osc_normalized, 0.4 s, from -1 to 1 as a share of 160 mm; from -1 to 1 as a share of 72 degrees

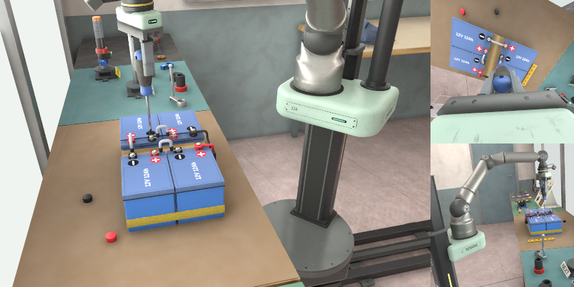R 582 -193 1050, 0 -1 -100, -28 -96 1, 31. Camera 1133 392 1312, -70 -51 -50, -58 81 -1

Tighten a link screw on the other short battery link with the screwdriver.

[0.001, 0.008, 0.003, 0.004, 0.001, 0.707, 0.98]
